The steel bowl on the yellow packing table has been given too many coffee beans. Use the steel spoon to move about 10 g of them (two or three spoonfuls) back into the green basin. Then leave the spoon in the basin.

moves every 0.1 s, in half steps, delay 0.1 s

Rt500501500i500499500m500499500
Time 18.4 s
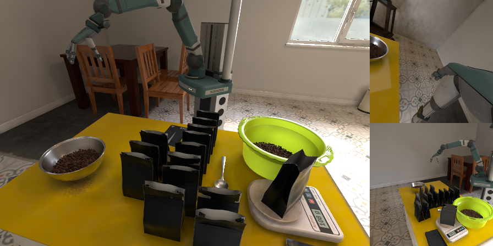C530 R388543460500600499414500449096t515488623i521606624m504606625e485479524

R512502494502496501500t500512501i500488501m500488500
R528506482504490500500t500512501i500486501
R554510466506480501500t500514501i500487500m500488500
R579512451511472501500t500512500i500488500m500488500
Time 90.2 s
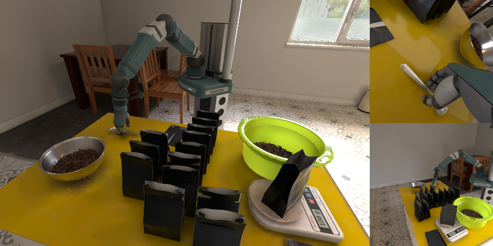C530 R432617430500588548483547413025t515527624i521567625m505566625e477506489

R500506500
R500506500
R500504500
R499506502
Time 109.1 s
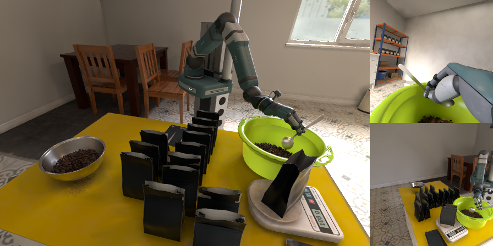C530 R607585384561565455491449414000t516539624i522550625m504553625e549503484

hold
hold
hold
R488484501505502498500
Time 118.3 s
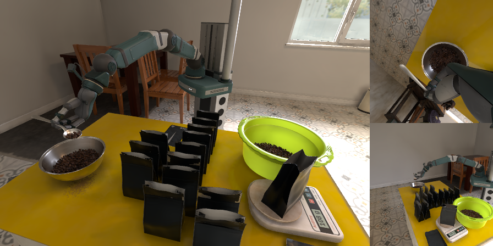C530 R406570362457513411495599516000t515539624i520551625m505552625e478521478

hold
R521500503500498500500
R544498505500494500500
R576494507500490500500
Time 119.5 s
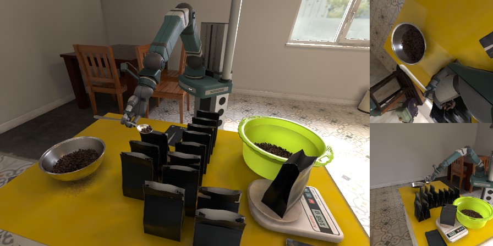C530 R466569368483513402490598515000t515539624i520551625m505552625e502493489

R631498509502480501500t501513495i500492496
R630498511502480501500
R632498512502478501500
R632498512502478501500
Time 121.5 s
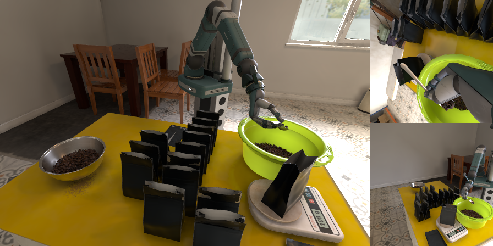C530 R584572373569518430451583473000t515539624i520551625m505553625e538492490

R541506497477468529500
R530504503473468529500
R524504505473470529500
R522502506473472529500
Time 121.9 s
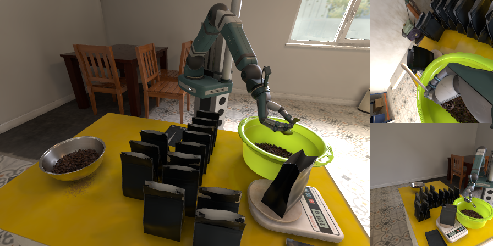C530 R591573374579523443444564447000t515539624i520551625m505553625e540494489

R522502506472472531500
R522504506470474530500
R523504507470474530500
R523502507471476533500
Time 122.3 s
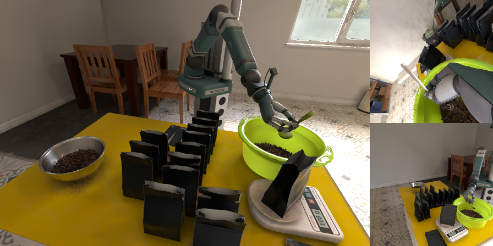C530 R595574376583531454445537425000t515539624i520551625m505553625e541496488

R524502505471476533500
R522504506469478532500
R521506508469478532500
R519510511470480535500
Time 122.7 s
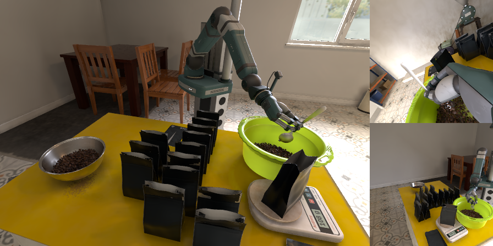C530 R599575377582540459451509413000t515539624i520551625m505552625e543497487

R521512512470480535500
R520514514468482534500
R518514513468482534500
R518516513469484536500
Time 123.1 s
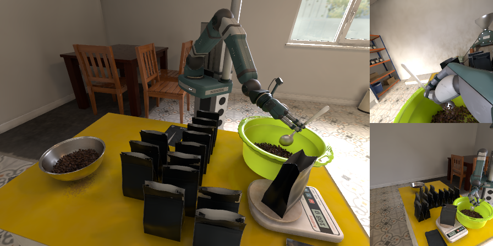C530 R603579379575551459465478409000t515539624i520551625m505552625e545500485

R520514514469484536500
R518514513469486532500
R516512512473488529500
R513510510481492522500
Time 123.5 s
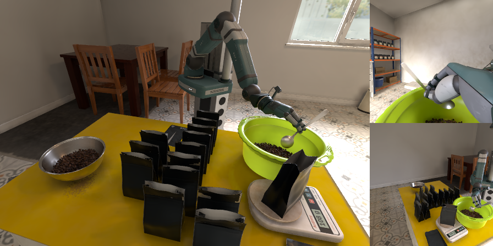C530 R606582382566559454483452414000t515539624i520551625m505552625e548502484

R510506507487494514500
R505504504493498506500
Rt500512496i501492498
R500500500500500500500
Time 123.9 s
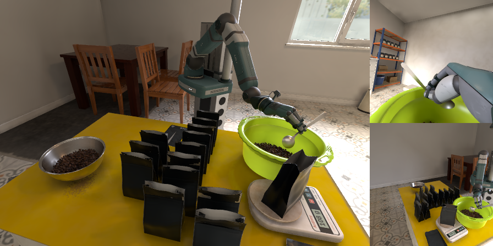C530 R607583383563560452488445417000t515539624i521552626m505552625e549503484

R500498500
R497496501
R488482503506502501500
R475464501513504500500
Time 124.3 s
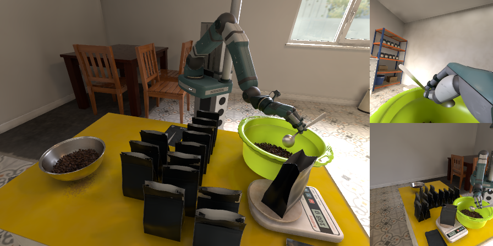C530 R606582383563562452488447416000t515539624i522551626m505552625e548502485

R457440502523508498500
R441426503530512497500
R430420502533516496500
R423424499531518495500
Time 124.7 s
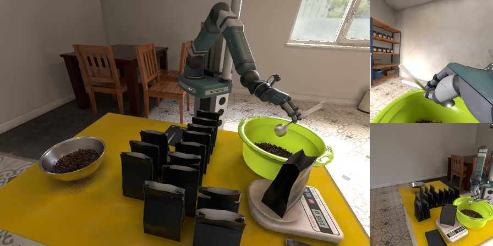C530 R595568383561569460480465409000t515539624i522551626m505552625e540489494

R411442496528520493500
R400462492522524491500
R392480489515526487500
R391492486510526487500
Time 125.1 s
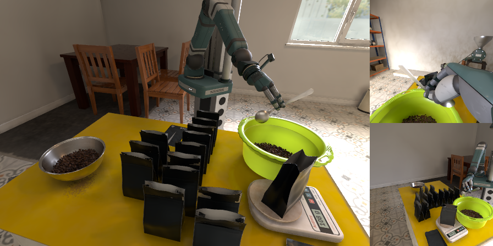C530 R575559382560571461462482409000t515539624i522551626m505552625e531483501

R390498485508526488500
R388498484508526488500
R387498486509528486500
R387498486507528486500
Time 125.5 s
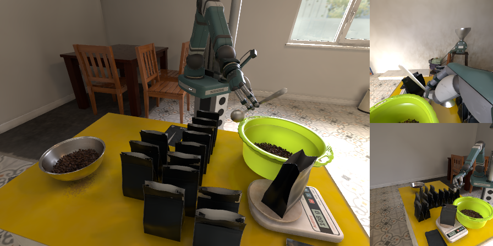C530 R552558379558567454444493418000t515539624i522551626m505552625e525481502

R389498487506526487500
R390500485506526487500
R388498484504528486500t501513495
R387500486504528486500
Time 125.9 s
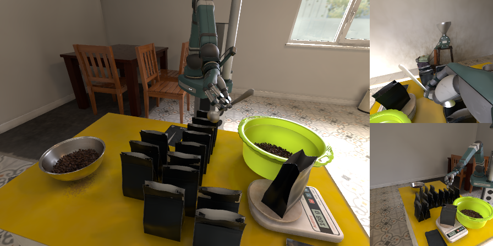C530 R529558375555564446428502430000t515539624i522551626m505552625e519482501

R388500489504528486500
R388498489504528486500
R389498487504526486500
R387498486504526486500
